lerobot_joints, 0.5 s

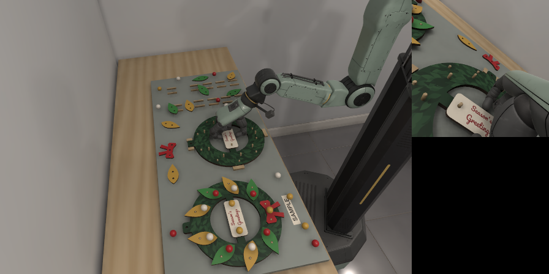R joints -24 -10 119 0 -71 -2, 465 195 880, 3 -1 -100, 90 44 2, 30, tips 22 23 129, 22 90 131, 8 54 77, -14 51 69. Torso joints 722. Base. Camera 310 901 1636, 23 -65 -72, -95 -30 -3
{"j1.pos": -24.3, "j2.pos": -9.5, "j3.pos": 119.1, "j4.pos": 0.3, "j5.pos": -71.2, "j6.pos": -2.0, "grip.pos": 26, "thumb_x.pos": 22.2, "thumb_y.pos": 22.9, "thumb_z.pos": 129.0, "index_x.pos": 22.5, "index_y.pos": 89.6, "index_z.pos": 130.6, "middle_x.pos": 7.9, "middle_y.pos": 54.0, "middle_z.pos": 76.8, "ring_x.pos": -13.7, "ring_y.pos": 51.0, "ring_z.pos": 68.7, "t1.pos": 722.1, "forward.pos": 0.0, "left.pos": 0.0, "turn_left.pos": 0.0}

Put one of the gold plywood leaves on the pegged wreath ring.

{"j1.pos": -13.8, "j2.pos": -2.3, "j3.pos": 119.5, "j4.pos": 8.3, "j5.pos": -80.0, "j6.pos": -13.6, "grip.pos": 25, "thumb_x.pos": 22.1, "thumb_y.pos": 23.1, "thumb_z.pos": 129.0, "index_x.pos": 22.5, "index_y.pos": 89.8, "index_z.pos": 130.5, "middle_x.pos": 7.9, "middle_y.pos": 52.5, "middle_z.pos": 89.1, "ring_x.pos": -13.7, "ring_y.pos": 48.1, "ring_z.pos": 79.6, "t1.pos": 722.1, "forward.pos": -0.1, "left.pos": 0.0, "turn_left.pos": 0.0}
